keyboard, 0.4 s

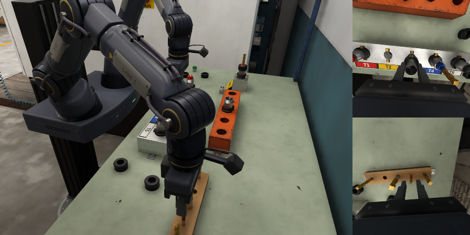R 19 422 333, 0 100 0, -31 0 -95, 27. L 10 382 810, 0 100 1, -29 0 -96, 32. Base. Camera 1369, 0 53 85, 100 -1 0

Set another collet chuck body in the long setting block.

R> f31 L> f32 x32
